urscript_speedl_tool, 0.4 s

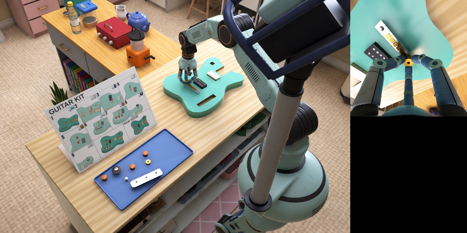R 72 1029 1200, 0 100 0, -90 0 43, 16, tips 0 -16 146, 14 7 147, -14 8 146. Base. Camera 1105, 1 74 68, 100 -1 0

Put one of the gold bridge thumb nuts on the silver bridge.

speedl(in_tool([-0.001, -0.001, 0.000, 0.00, -0.01, 2.06]), a=5)
rq_move(253)
set_thumb([0.000, 0.000, 0.000])
set_index([0.000, 0.000, 0.000])
set_middle([-0.003, 0.001, 0.000])
set_base([0.000, 0.000, 0.000])
